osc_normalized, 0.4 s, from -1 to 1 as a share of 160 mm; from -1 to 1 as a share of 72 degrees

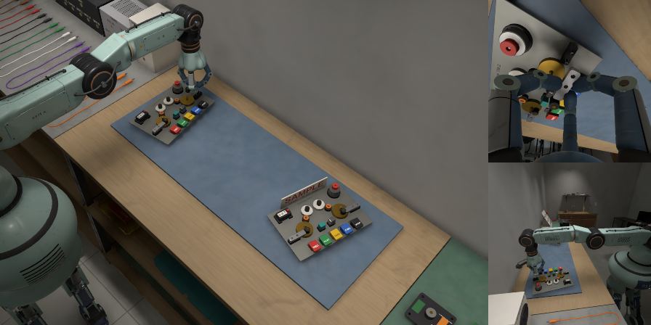R -48 -709 933, -12 6 -99, -98 -16 11, 13, tips 0 -19 132, 11 7 132, -10 7 132. Base. Camera -1029 117 2085, 43 -47 -77, -73 -69 2

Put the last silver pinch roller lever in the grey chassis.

[0.008, -0.028, -0.044, -0.035, -0.024, 0.000, 1.00, 0.000, 0.000, 0.000, 0.000, 0.000, 0.000, 0.000, 0.000, 0.000, 0.003, 0.000, 0.000]
